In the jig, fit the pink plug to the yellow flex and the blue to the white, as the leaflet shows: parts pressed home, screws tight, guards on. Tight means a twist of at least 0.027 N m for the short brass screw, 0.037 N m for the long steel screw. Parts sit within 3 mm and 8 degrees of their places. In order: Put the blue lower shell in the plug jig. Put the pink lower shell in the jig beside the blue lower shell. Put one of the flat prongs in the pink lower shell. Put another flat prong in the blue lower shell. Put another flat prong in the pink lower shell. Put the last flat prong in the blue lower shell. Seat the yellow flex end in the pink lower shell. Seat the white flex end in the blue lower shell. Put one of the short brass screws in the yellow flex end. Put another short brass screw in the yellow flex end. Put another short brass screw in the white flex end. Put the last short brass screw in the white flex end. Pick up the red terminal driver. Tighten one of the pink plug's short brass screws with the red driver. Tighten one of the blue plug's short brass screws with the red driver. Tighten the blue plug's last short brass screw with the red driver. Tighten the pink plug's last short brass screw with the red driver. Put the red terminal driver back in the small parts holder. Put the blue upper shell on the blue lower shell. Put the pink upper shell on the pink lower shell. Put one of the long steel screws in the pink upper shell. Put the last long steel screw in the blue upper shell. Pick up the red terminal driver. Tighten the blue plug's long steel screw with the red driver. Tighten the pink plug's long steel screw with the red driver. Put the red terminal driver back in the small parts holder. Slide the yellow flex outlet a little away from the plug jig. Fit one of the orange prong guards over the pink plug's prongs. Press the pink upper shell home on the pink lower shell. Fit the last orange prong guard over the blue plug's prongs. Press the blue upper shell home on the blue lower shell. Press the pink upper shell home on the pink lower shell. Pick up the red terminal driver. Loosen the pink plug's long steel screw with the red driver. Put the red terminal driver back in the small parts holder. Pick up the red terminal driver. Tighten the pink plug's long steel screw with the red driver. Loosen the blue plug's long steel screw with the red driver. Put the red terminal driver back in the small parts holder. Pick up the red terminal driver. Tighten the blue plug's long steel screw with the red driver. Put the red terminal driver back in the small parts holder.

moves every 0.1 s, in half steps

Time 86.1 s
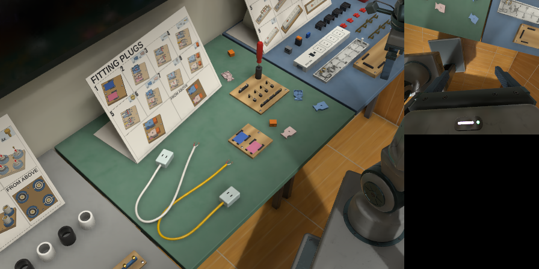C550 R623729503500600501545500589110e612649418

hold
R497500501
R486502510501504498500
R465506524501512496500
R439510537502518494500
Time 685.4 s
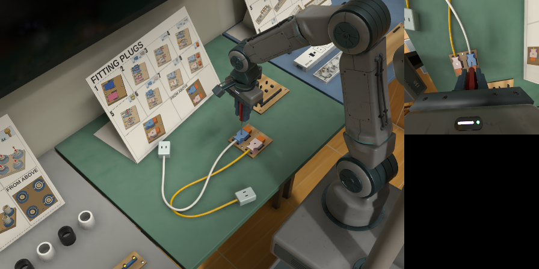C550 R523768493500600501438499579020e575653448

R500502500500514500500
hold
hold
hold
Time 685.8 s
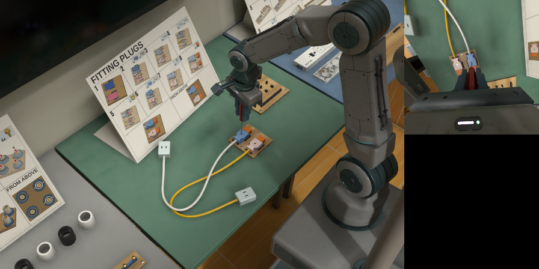C550 R523768493500600501443499582020e574653448

R500502500500550500500
R499502502500600500500
R499502502500624500500
R500502500500626500500
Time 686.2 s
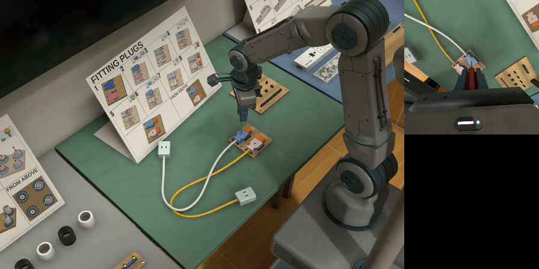C550 R523768493500600500494500600020e573653447

R500502500500628500500
R502502501500628500500
R502502501500628500500
R500502500500628500500
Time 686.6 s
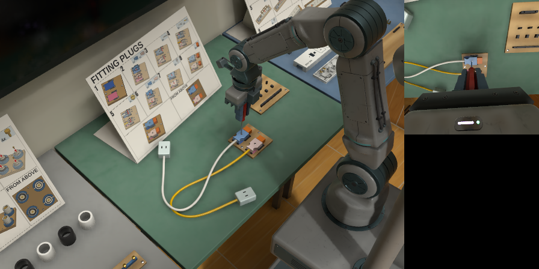C550 R523768494499600500567500575020e572653446

R500502500500628500500
R500502500500626500500
R500502500500626500500
R500502500500628500500
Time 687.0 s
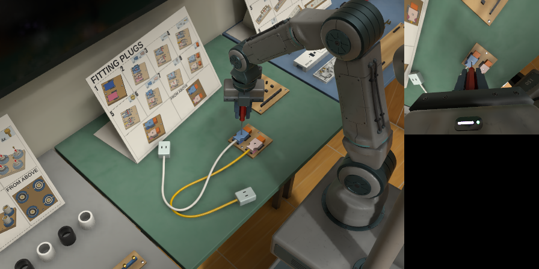C550 R524768494500600501599500484020e570653444

R501502498499628502500
R501502498499618502500
R500498500500568500500
R500494500500506500500
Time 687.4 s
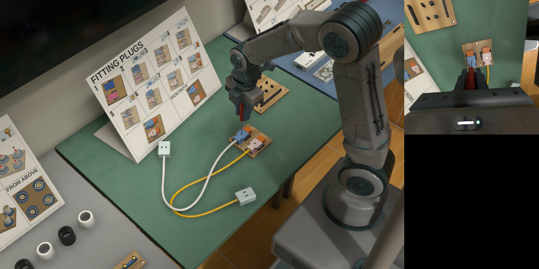C550 R524768494500600501561501421020e569653442

R500492500500442500500
R500494500500400500500
R500498500500378500500
R500500500498374499500
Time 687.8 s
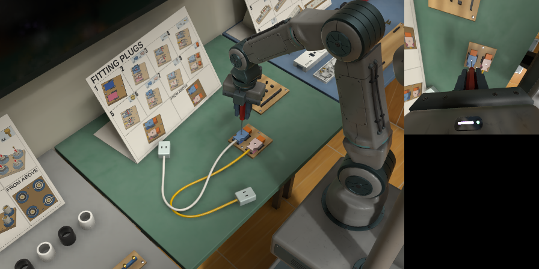C550 R524767494499600501595501468020e571653443

R500500500498374499500
R497500501500374500500
R500500500500374500500
R500500500500374500500
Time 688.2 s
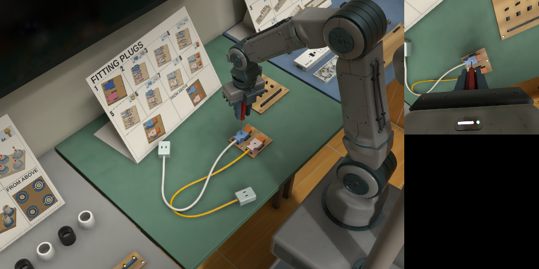C550 R524767494500600500584500554020e572653445

R500500500500374500500
R498500499500372500500
R500500500500372500500
R500500500500374500500
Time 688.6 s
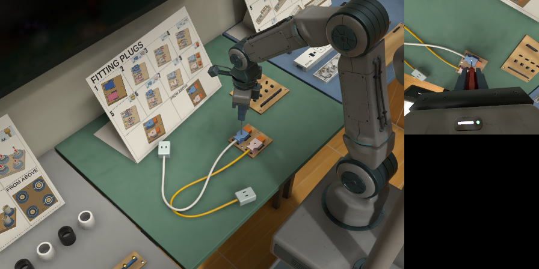C550 R523767494500600500521500598020e573653447

R500502500500374500500
R500502500500382500500
R500504500500424500500
R500504500502470501500
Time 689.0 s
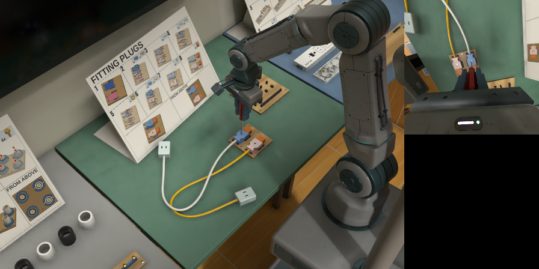C550 R523767494500600500438500578020e574653448

R503502497
R505502497500500500500
R500502500
R497504503
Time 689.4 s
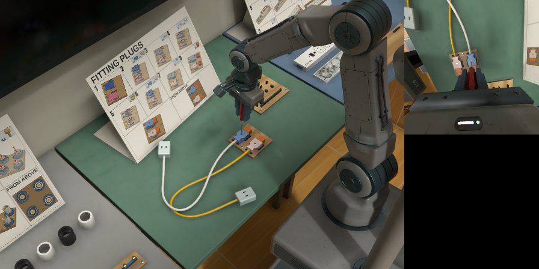C550 R524768493499600501436499577020e575653448

R497504501501510498500
R500502500500518500500
hold
R500502500500506500500
